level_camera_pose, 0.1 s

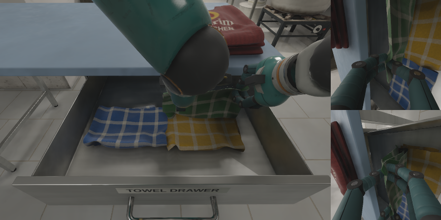R 188 256 318, -5 72 69, -2 69 -73, 0, tips 0 -9 145, 12 8 146, -12 7 146. L 35 259 317, 3 73 68, 1 68 -73, 0, tips 0 9 144, 12 -4 147, -12 -5 146. Base. Head 0 46. Camera 1048, 0 72 70, 100 0 0
R547564330495572569498569427000t500500500i500500500m500500500 L509565329503573568501568427000t500500500i500500500m500500500 B500500500 E500500

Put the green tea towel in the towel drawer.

R547566327495573568498568427000t500523487i500483492m500481491 L509567327502573568501568427000t500477487i500522488m500519490
